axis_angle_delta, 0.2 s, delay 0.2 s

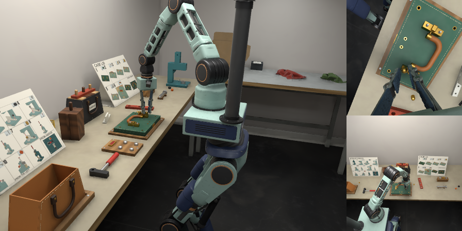R 423 -253 77, 0 0 -100, 72 70 0, 24. Base. Camera -178 1207 638, 27 -90 -35, -95 -30 4

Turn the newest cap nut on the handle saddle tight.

position: 0.0 0.0 0.0; gripper: 1.2
base: 0.0 0.0 0.0
